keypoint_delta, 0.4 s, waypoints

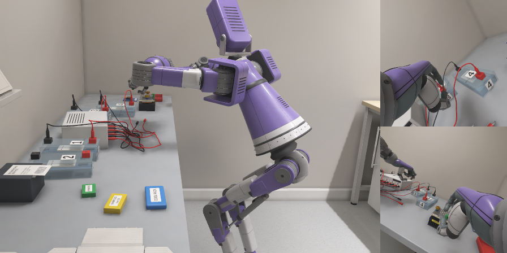R -68 366 2212, -38 83 -41, -86 -48 -15, 10, tips 17 29 107, 18 65 108, 7 44 74, -10 40 66. L -260 361 1880, -37 92 12, 88 39 -27, 10, tips 17 -29 107, 18 -65 108, 7 -43 74, -10 -40 66. Base. Camera 518, 1 27 96, 100 -4 0

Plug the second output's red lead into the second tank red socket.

R500500500496498499504502501t499499500i500500500m500500500r500500500 L511556461550499547535510526t500500500i500500500m500500500r500500500
